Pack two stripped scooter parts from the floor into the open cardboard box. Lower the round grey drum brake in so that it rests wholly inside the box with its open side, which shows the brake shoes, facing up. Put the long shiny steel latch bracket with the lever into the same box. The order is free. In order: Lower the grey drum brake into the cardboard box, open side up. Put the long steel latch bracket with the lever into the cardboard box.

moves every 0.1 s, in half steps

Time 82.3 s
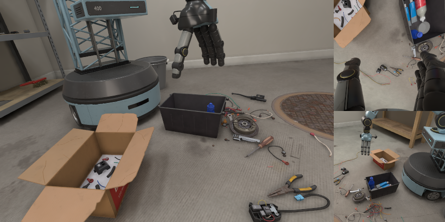C526 R522534394499600500576500565152t500408676i530590678m500590678r470590678e462372430

hold
R512504504500504500500t500503500i500497500m500497500r500497500
R530510514503512500500t500507500i500493500m500493500r500493500
R552520524504522501500t500510500i500490500m500490500r500490500
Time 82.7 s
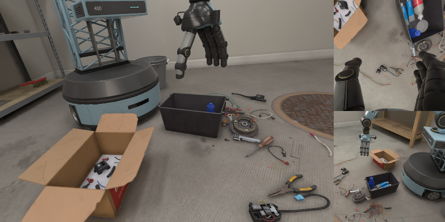C526 R526535396500600502580499561149t500413677i530585679m500585679r470585679e464374431

R567526531506532499500t500510499i500490499m500490499r500490499
R580532542507544501500t500504500i500501500m500501500r500501500
R586534547509554502500t500506502i500498501m500498501r500498501
R587534548510560503500t500497500i500498500m500498500r500498500
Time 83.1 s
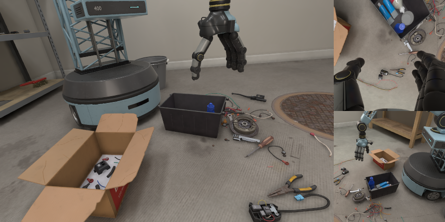C526 R542542404499600507595498531137t500420677i530580679m500580679r470580679e477381433

R583532547510562503500t500500499i500496499m500496499r500496499
R577530547510562503500t500502498i500497499m500497499r500497499
R576532549511562506500t500504499
R575532551511562506500t500503501i500498501m500498501r500498501
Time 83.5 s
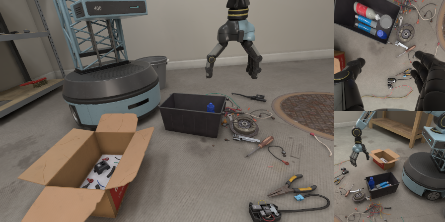C526 R558548414500599514599502487131t500422676i530576678m500576678r470576678e490390438

R575532553511562509500t500511502i500493501m500493501r500493501
R577532557511560509500t500501500i500499500m500499500r500499500
R582536561511558509500t500502500i500499500m500499500r500499500
R577536560509550508500t500496498i500503499m500503499r500503499
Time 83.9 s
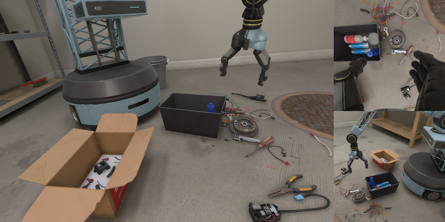C526 R574555426500598522584511447125t500425677i530573679m500573679r470573679e503400445

R568530556508540506500t500498499
R555524547505528504500
R541518538503516503500t500499500i500501500m500501500r500501500
R525512523
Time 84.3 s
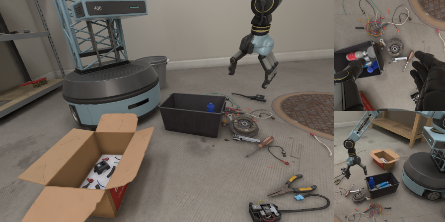C526 R585560435501597525573516434129t500423676i530575678m500575678r470575678e511409452

hold
hold
hold
hold
R500504500
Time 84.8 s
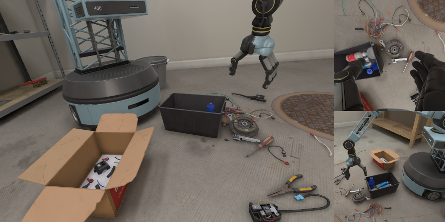C526 R585561436501597525573516434129t500423676i530575678m500575678r470575678e512409452

R500514500e500514500
R500530500e500530500
R499546502e500544500
R500554500e501552498
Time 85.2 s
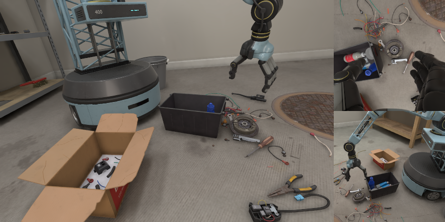C526 R585566436501597525573516434129t500423676i530575678m500575678r470575678e512415452

R500550500e501548498
R500542500e500540500
R500534500e499534502
R500538500e499538502
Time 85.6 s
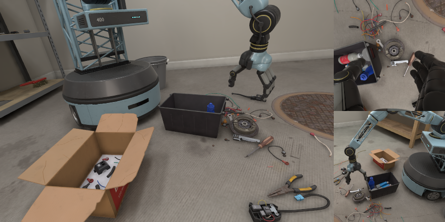C526 R585576436501597525573516434129t500423676i530575678m500575678r470575678e512424452

R500542500e500542500
R500540500e500540500
R500538500e500538500
R500536500e498536499
